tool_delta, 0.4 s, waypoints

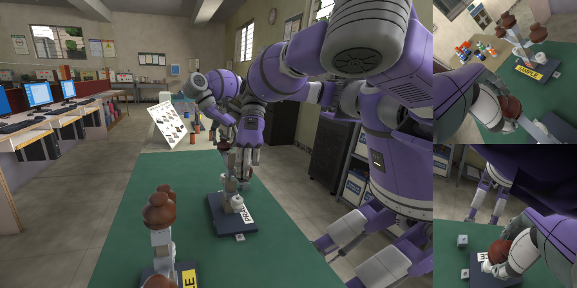R 35 237 665, 1 100 1, 94 -1 -35, 47, tips 15 13 124, 24 74 125, 7 75 126, -10 41 66. L 76 237 467, 1 100 -1, 18 1 98, 45, tips 16 -15 125, 24 -75 126, 6 -76 126, -10 -40 66. Base. Camera 456, 1 34 94, 100 -2 0

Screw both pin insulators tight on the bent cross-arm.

R500499501500500588482t501519498i499493499m499491497r500500497 L501500501500501588483t500481497i499508499m500508497r500500496
